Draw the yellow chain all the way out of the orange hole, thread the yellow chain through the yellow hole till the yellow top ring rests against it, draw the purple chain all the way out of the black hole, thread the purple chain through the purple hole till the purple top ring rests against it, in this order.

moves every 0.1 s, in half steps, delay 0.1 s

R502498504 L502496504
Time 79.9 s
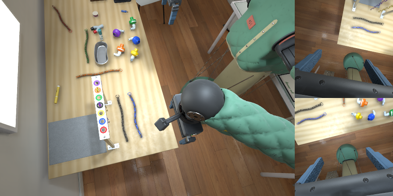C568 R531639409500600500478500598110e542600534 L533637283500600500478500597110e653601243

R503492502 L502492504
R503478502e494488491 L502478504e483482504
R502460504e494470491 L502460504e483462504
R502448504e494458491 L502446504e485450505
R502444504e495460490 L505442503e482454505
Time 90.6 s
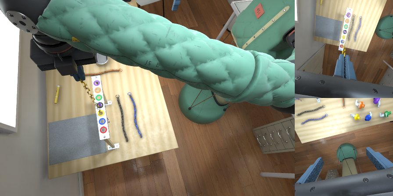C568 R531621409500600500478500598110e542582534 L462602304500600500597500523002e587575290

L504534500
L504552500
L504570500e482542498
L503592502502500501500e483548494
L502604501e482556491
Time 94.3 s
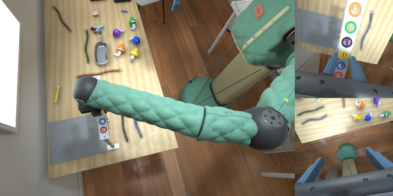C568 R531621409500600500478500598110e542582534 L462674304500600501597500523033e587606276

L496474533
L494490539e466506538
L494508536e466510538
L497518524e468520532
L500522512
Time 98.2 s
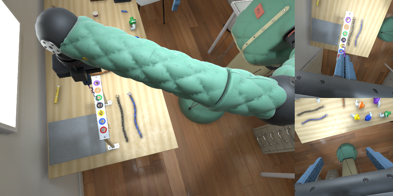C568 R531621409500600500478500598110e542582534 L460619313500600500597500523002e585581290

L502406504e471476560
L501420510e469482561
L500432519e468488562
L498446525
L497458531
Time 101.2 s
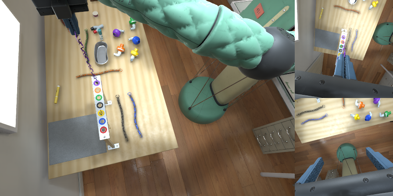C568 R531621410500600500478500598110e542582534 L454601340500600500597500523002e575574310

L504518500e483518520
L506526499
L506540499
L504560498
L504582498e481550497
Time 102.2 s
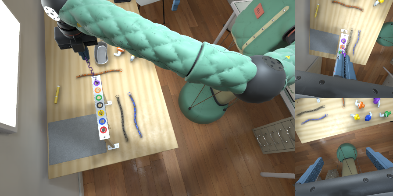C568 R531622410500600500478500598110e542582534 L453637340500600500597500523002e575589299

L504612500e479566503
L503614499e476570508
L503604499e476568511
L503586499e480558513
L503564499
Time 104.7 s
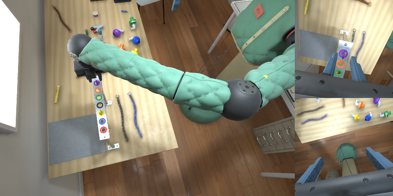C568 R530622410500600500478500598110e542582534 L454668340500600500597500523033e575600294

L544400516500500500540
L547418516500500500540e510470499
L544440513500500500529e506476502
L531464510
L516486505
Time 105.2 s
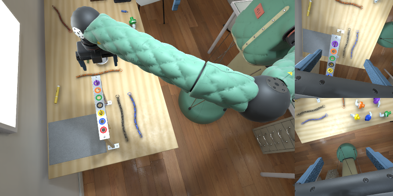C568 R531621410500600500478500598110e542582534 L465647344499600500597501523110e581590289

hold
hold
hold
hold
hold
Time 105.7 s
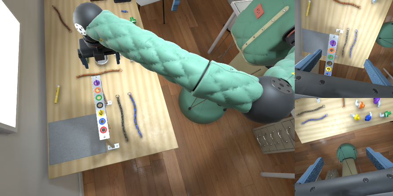C568 R530622410500600500478500598110e542582534 L465647344500600500597500523110e581590289

L507492500
hold
hold
hold
hold
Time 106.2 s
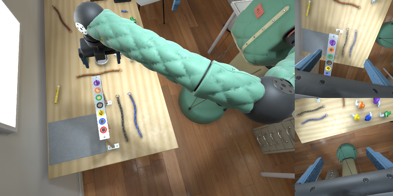C568 R531621410500600500478500598110e542582534 L466646344500600500597500523110e582590289

hold
hold
hold
hold
hold
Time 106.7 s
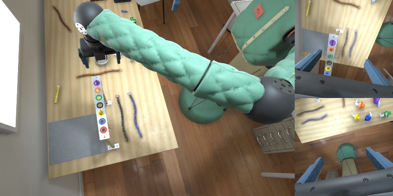C568 R531621410500600500478500598110e542582534 L466646344500600500597500523110e582590289

hold
hold
hold
hold
hold
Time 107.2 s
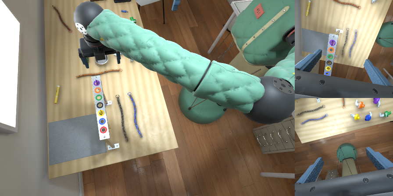C568 R531621410500600500478500598110e542582534 L466646344500600500597500523110e582590289

done
